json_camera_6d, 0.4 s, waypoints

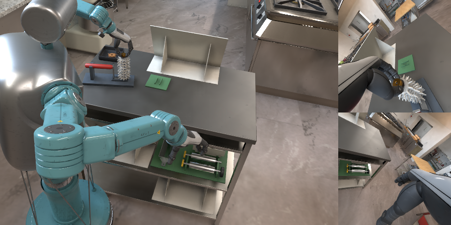R 55 143 923, -9 75 66, 88 -25 40, 96, tips 15 -12 123, 21 106 124, 4 106 125. L -232 -298 1421, -9 74 66, -96 11 -25, 16, tips 16 -31 124, 24 -62 125, 6 -63 125. Base. Camera 904, 9 -75 -66
{"right": {"position": [0.055, 0.143, 0.923], "rotation": [-0.465, -0.613, 0.639, 0.881, -0.250, 0.402], "gripper": 0.096, "thumb": [0.015, -0.012, 0.123], "index": [0.021, 0.106, 0.124], "middle": [0.004, 0.106, 0.125]}, "left": {"position": [-0.232, -0.298, 1.421], "rotation": [0.255, 0.659, -0.708, -0.963, 0.105, -0.249], "gripper": 0.016, "thumb": [0.016, -0.031, 0.124], "index": [0.024, -0.062, 0.125], "middle": [0.006, -0.063, 0.125]}, "base": [0.000, 0.000, 0.000]}

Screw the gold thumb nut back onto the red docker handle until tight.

{"right": {"position": [0.055, 0.143, 0.923], "rotation": [-0.465, -0.612, 0.640, 0.881, -0.249, 0.402], "gripper": 0.096, "thumb": [0.015, -0.012, 0.123], "index": [0.021, 0.106, 0.124], "middle": [0.004, 0.106, 0.125]}, "left": {"position": [-0.232, -0.299, 1.422], "rotation": [-0.449, 0.560, -0.696, -0.889, -0.358, 0.286], "gripper": 0.001, "thumb": [0.017, -0.054, 0.115], "index": [0.022, -0.052, 0.121], "middle": [0.006, -0.051, 0.120]}, "base": [0.000, 0.000, 0.000]}
